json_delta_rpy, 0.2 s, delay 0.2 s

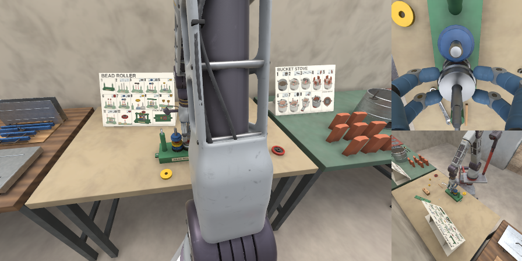R 608 -297 110, 0 0 -100, 68 -73 0, 42, tips 18 -29 131, 18 29 131, -18 29 131, -18 -29 131. Head -56 37. Camera 283 118 530, 45 -66 -60, -82 -57 0

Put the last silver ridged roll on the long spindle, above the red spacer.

{"arm": {"position": {"x": 0.4, "y": 0.2, "z": -1.7}, "grip": 0.22, "thumb": {"thumb_x": -0.1, "thumb_y": -8.9, "thumb_z": 4.5}, "index": {"index_x": 0.0, "index_y": 12.9, "index_z": 6.8}, "middle": {"middle_x": 0.0, "middle_y": 12.0, "middle_z": 6.8}, "ring": {"ring_x": 0.0, "ring_y": -12.9, "ring_z": 6.8}}}
